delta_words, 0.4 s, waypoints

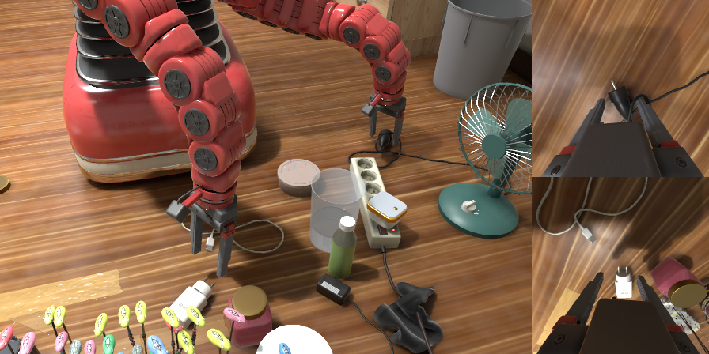R -102 633 510, -13 98 -12, 72 1 -70, 62. L 319 685 966, 13 98 16, 77 0 -64, 58. Camera 713, 0 65 76, 100 0 0

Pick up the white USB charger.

R left 30 down 10 near 46 tipnear 3 ccw 10 tipleft 2 open 4 L left 1 up 32 near 2 tipleft 1
